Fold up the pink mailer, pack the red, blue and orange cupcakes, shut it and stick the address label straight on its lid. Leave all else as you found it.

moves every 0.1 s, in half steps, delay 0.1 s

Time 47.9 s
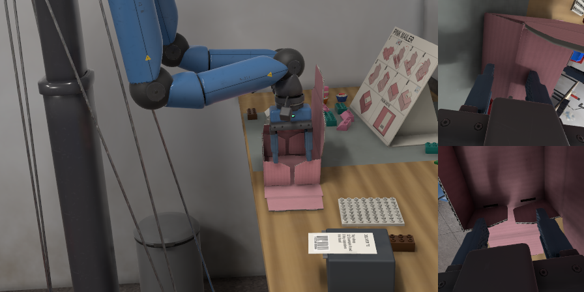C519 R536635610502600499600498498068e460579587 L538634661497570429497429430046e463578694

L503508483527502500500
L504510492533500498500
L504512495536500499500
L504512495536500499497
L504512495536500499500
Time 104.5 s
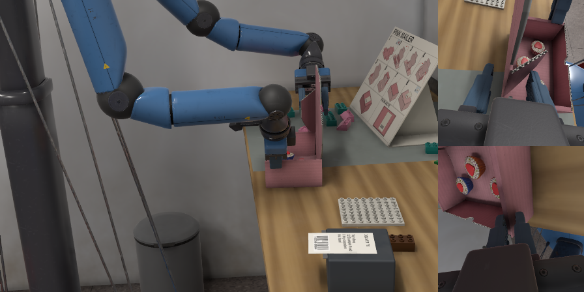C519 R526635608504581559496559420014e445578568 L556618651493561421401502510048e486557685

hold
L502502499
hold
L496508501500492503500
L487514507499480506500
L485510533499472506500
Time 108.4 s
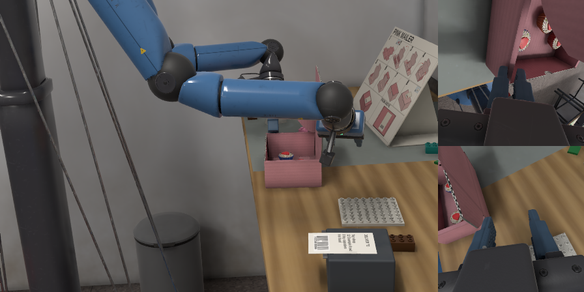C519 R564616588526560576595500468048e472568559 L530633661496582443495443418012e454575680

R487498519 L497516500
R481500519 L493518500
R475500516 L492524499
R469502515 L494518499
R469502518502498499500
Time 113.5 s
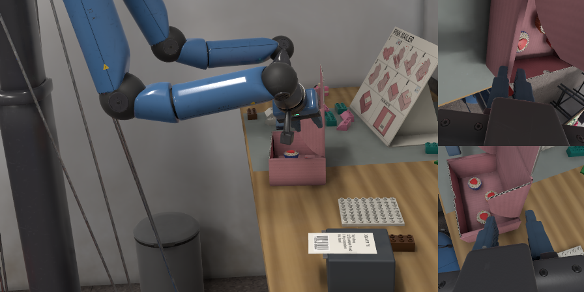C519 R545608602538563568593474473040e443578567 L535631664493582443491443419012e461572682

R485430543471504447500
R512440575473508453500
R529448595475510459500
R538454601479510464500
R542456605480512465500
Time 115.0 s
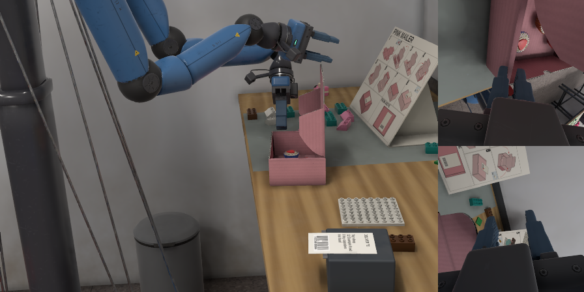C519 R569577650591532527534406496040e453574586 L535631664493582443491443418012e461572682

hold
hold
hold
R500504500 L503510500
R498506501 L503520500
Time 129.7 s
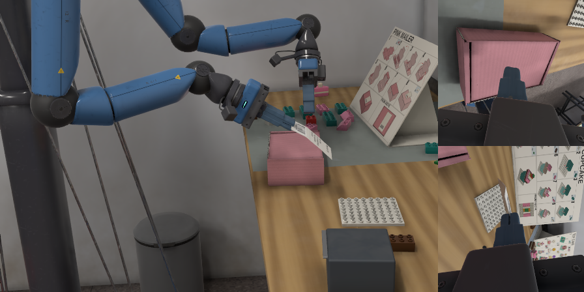C519 R535606592586549490549413494000e413578559 L552618650495586450491450414000e475565677

R502514625
R500514626500498503500
R501514623
R499516612
R500518592
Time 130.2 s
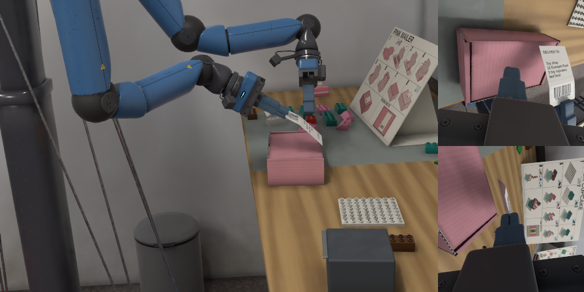C519 R536610627586550490549413495000e431579570 L552618650495586450491450414000e475565677

R500528554
R500534520
R498522501
R499508498
hold
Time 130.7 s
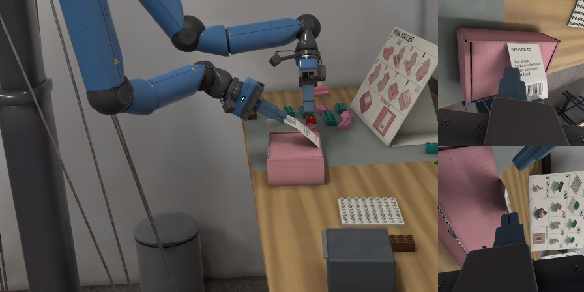C519 R535616637586550490550413495000e437578579 L552618651495586450491450414000e475565677

R500500500
hold
hold
hold
L497498500
hold
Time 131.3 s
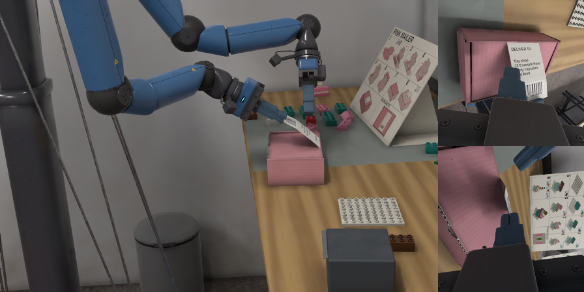C519 R535616637586550491550413495000e437578579 L552618651495586450491450414000e475565677

hold
hold
R493500500500498500500 L496510468
R487504502 L494522438
R486512501 L490526425501498502500
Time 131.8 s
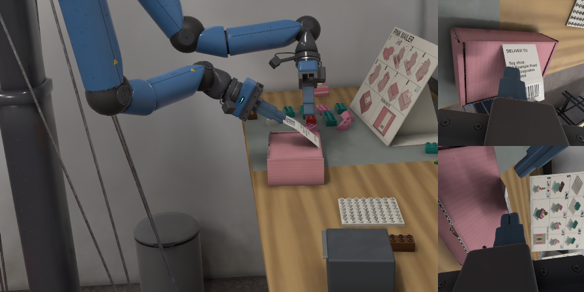C519 R534617637586550491550414495000e437578578 L552619646495586450491450414000e475565676

R487520499 L491524433
R486526501 L494524458
R485530503 L498522487
R488532504 L501520502
R491530501 L500522503
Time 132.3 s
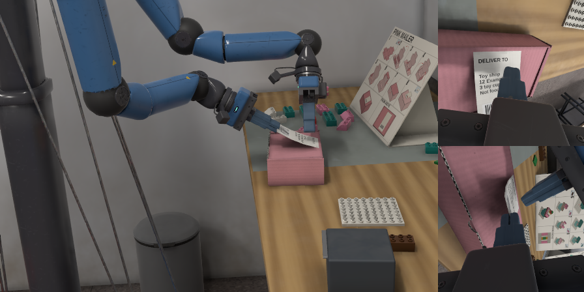C519 R531623637586550491550413495000e436578577 L550626634495587450492450414000e474566671

R493526500 L500522500
R494520499 L499522498
R497510500 L500518500
R500502500 L500516500
R501496502 L500512500
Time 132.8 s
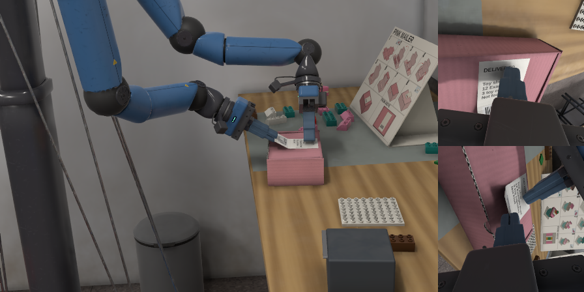C519 R529629637586550491550413495000e436578578 L550632634495587450492450414000e475565671

R501494502500500500510 L500510500
L500510500
hold
hold
hold
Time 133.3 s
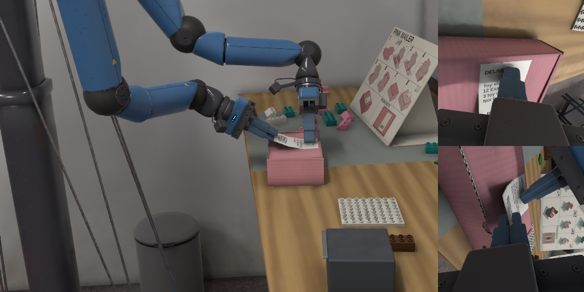C519 R529628637586550491550413495010e436578578 L550632634495586450491450414000e476565671

R500500500
hold
R497498500500500503500
R493496500502500506500
R486492501503500510500
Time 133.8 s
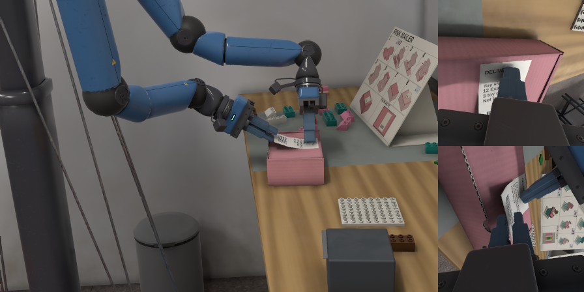C519 R528627637585551491551414495010e436578578 L550632634495586450491450414000e476565671

R480488500501500514530
R478484486500500520500
R478482466502500523500
R483478439503500525500
R486476416503500525540 L498508501
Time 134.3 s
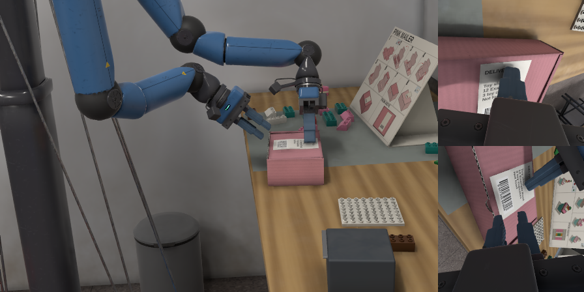C519 R522623632575565493565424493027e433579573 L550632634495586450491450414000e476565671

R491478405503500525536 L497500500
R497482404502500526500 L491490501
R502486407502500523500 L468490504
R505490415501500519500 L448496506
R505494435501502514500 L452510505
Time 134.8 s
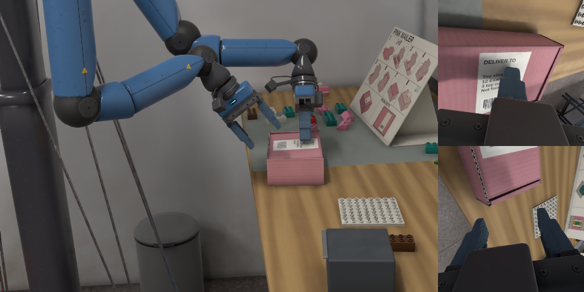C519 R521618606558581495581442492070e423579563 L546631635495587450492450414000e472567671

R504496455500502510500 L472518503
R502498476 L491516501
R504500492
L497500500
L491490501
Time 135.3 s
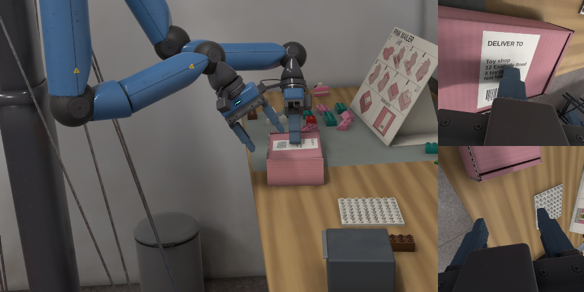C519 R522617598553585495584447491070e421579563 L541633635496586450492450414000e465571672

L468490504
L446494504
L452508502
L474518502
L491516501
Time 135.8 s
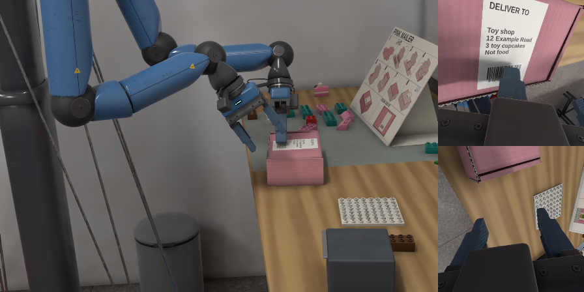C519 R522617598553585495584447491070e421579563 L532633636495587450492450414000e456574672

L498512501
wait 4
R503500500
hold
hold
R503500500
hold
R503502500
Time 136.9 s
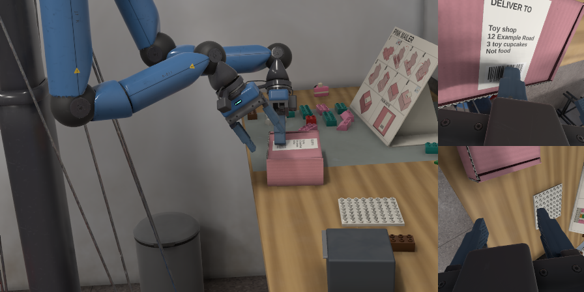C519 R522617598553585495584447491070e422579563 L532633636496586450491450414000e455575673

L498498501
L498476501
L501460519506498495540
L504456554514496485540
L503466586522494476540
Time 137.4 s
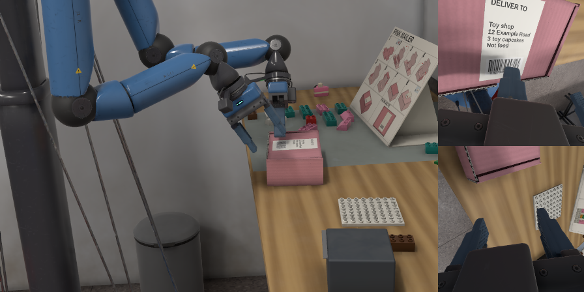C519 R523618598553585495584447491070e422579564 L532627640498588453491453412000e454575673

L504480608529494472540
L507488619532494469540
L508490620534492468538
L508492613532492469500
L510494602529494472500
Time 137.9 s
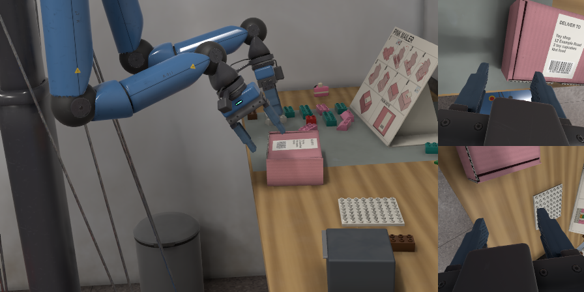C519 R522617598553585495584447491070e422579564 L533622670526594479488482402068e440578676

L507494584522494476500
L503494559517496483500
L503498535512498489500
L502500516
hold
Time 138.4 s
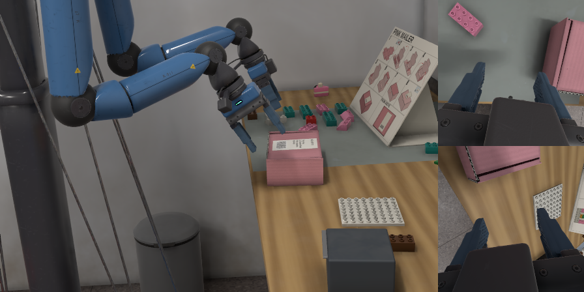C519 R522617598553585495584447491070e422579563 L534621687542591495490500401070e432579676

hold
hold
hold
hold
hold
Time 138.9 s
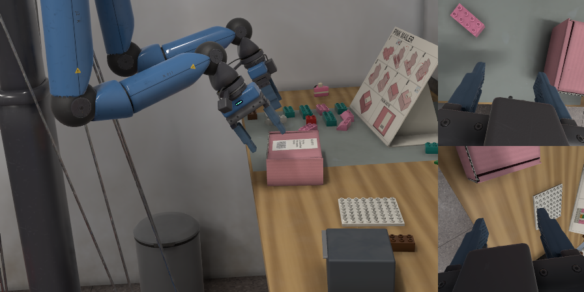C519 R522617598553585495584447491070e422579563 L534621687542591496490500400070e432579676

hold
hold
hold
hold
hold
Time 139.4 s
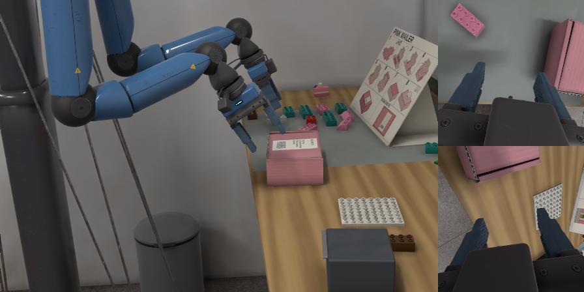C519 R522617598553585495584447491070e422579563 L535621687542591496490500400070e432579676

done
